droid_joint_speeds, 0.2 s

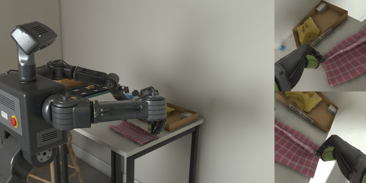R joints 90 34 -100 85 72 -63 60, 576 -141 40, -21 8 -97, 98 -2 -21, 0, tips 14 37 125, 19 50 125, 3 48 125, -13 47 122, -28 49 109. L joints 90 23 -99 77 72 -63 57, 593 69 42, -19 -4 -98, -98 8 19, 0, tips 15 -45 123, 24 -47 125, 3 -48 125, -12 -47 122, -27 -49 110. Torso joints 303. Base. Camera -580 -1181 753, 68 67 -31, 71 -71 2

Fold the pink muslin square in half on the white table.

[-0.04, -0.06, 0.01, -0.15, 0.03, 0.04, -0.09, 1.00, 0.000, 0.000, 0.000, 0.000, 0.000, 0.000, 0.000, 0.000, 0.000, 0.000, 0.000, 0.000, 0.000, 0.000, 0.000, -0.06, -0.07, 0.02, -0.19, 0.08, 0.02, -0.15, 1.00, 0.000, 0.000, 0.000, 0.000, 0.000, 0.000, 0.000, 0.000, 0.000, 0.000, 0.000, 0.000, 0.000, 0.000, 0.000, 0.000, 0.000, 0.000, 0.00]
